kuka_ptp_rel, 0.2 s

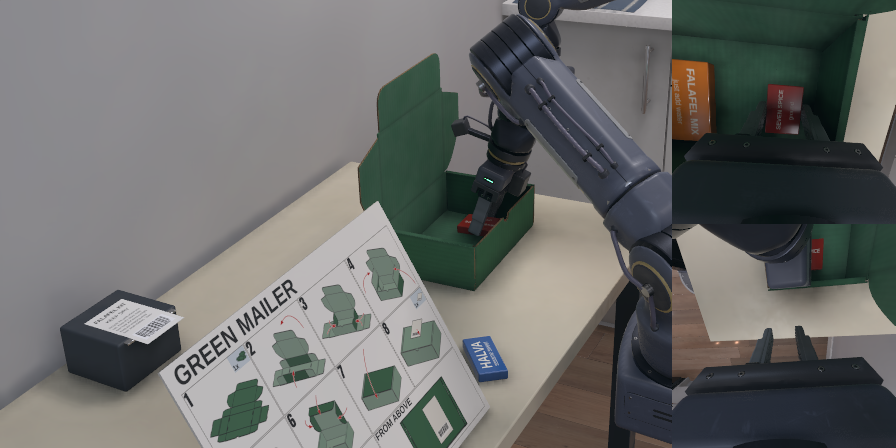R joints 20 28 27 91 -27 68 -81, 483 -233 135, -3 13 -99, 99 12 -1, 31. L joints -26 64 21 80 -63 55 84, 514 -112 23, 32 3 -95, 11 -99 0, 50. Torso joints 457. Base. Camera -305 1340 832, 55 -71 -44, -81 -59 -6

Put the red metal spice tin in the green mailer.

L: PTP_REL {A1 -0.05, A2 0.25, A3 -0.11, A4 -0.12, A5 -0.01, A6 -0.06, A7 0.06}
L: GRIP(64.9)
